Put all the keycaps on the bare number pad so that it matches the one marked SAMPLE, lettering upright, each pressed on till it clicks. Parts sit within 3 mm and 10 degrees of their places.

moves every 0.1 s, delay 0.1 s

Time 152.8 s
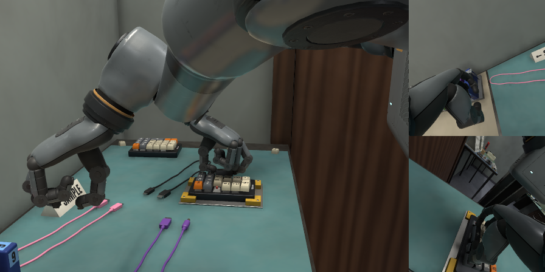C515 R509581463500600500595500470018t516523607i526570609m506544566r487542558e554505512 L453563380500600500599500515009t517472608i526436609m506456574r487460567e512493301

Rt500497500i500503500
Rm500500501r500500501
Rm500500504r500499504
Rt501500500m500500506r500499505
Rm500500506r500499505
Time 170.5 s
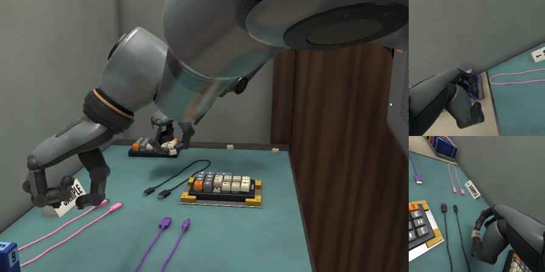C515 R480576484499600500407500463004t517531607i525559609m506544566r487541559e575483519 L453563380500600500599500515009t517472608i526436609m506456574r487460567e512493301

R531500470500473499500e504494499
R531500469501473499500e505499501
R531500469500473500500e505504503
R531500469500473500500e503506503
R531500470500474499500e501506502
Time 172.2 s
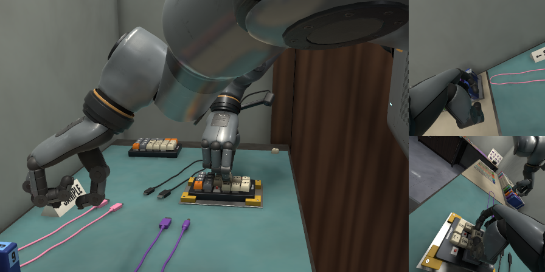C515 R509580454500600500470500405004t517531607i525559609m506544566r487541559e576485520 L453563380500600500599500515009t517472608i526436609m506456574r487460567e512493301

R501503500
R500502500
R500502500
R500502500t501502499i500497499r500501500
Rt500501500i500499500r500501500
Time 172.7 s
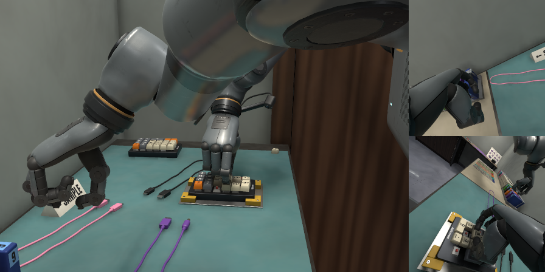C515 R509581454500600500468500405004t517531607i525559609m506544566r487541559e576485520 L453563380500600500599500515009t517472608i526436609m506456574r487460567e512493301

Rt500499500i500501500r500499500
Rt500498500i500502500r500499500
Rt500497500i500503500
Rt500497500i500503500
hold
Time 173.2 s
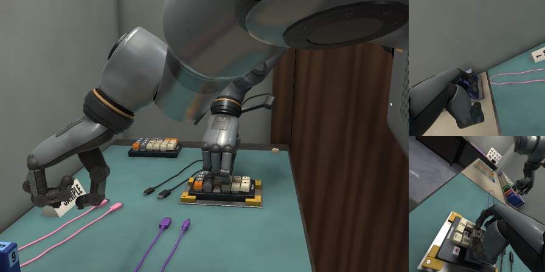C515 R509582454500600500468500405007t517529607i525561609m506544566r487541559e576485520 L453563380500600500599500515009t517472608i526436609m506456574r487460567e512493301

hold
Ri500501500
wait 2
R500498500
R500497501
R500496505t500501500m500500503r500500503
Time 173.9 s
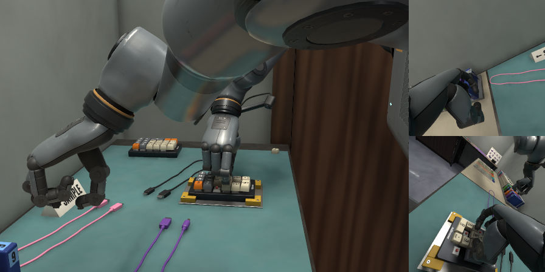C515 R509581454500600500468500405010t517528607i525564609m506544566r487541559e576485520 L453563380500600500599500515009t517472608i526436609m506456574r487460567e512493301

R500497508m500500506r500499505
R499499509m500500506r500499506
R499502508m500500506
R499504505r500500503
R500505501
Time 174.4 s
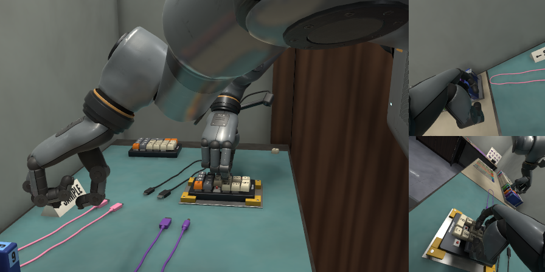C515 R509581458500600500469499405009t517528607i525564609m506544573r487540565e578486521 L453563380500600500599500515009t517472608i526436609m506456574r487460567e512493301

R500504499
hold
R501497500t500500501i500501501
R501491501500499500500i500502501
R500485506501496500500i500501500
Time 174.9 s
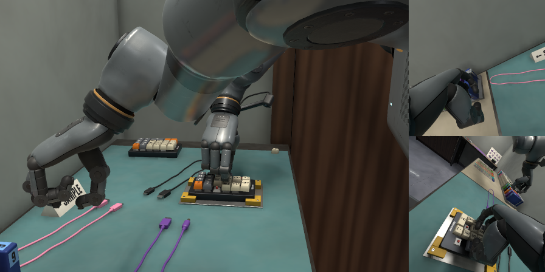C515 R509581458500600500469500405009t517528607i525564609m506544574r487540566e578486521 L453563380500600500599500515009t517472608i526436609m506456574r487460567e512493301

R501484513501492500500
R502490524500485500500
R503498535500477500500e500504501
R503501545500471499500
R504500550500467499500
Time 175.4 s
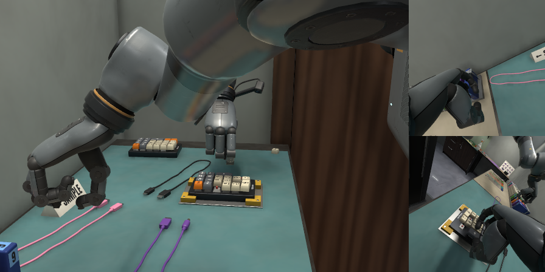C515 R510576470499600500496500400009t517528608i526564609m506544574r487540566e582487522 L453563380500600500599500515009t517472608i526436609m506456574r487460567e512493301

R505501553500465500500
R505501553501464500500e486507498
R505501553501464500500e483504496
R505501553501465500500
R505501554501465500500
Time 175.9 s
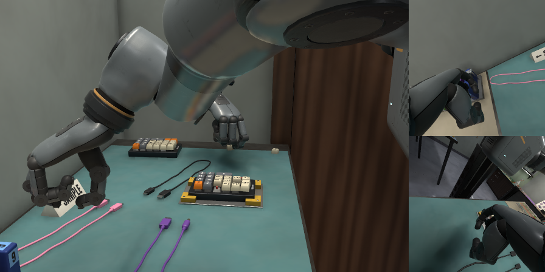C515 R513576498499600499557500417009t517528608i526564609m506544574r487540566e576490521 L453563380500600500599500515009t517472608i526436609m506456574r487460567e512493301

R505501554502465499500
R505501554502464500500e490503497
R505502553501465500500
R504503548502468500500
R504506541502473500500
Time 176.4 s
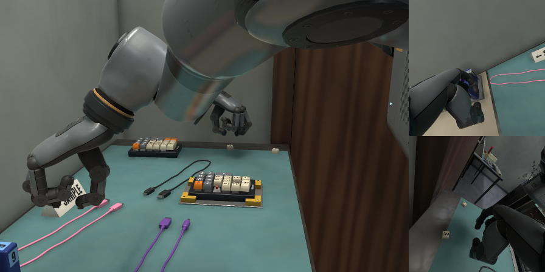C515 R517576526500600498594500467009t517528608i526564609m506544574r487540566e572493520 L453563380500600500599500515009t517472608i526436609m506456574r487460567e512493301

R503510530502480500500
R502513519501487500500
R501511509
R500507503
hold
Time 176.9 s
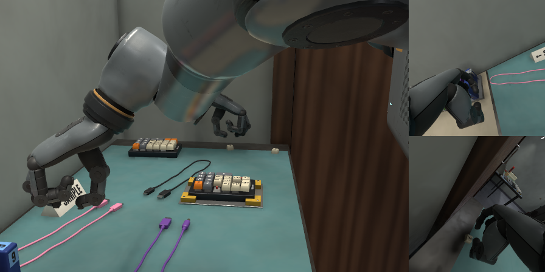C515 R518581537500600499600500492009t517528608i526564609m506544574r487540566e571496520 L453563380500600500599500515009t517472608i526436609m506456574r487460567e512493301

hold
hold
R500507500 Le501504500
R500515500500499500500
R501517499
R500514500
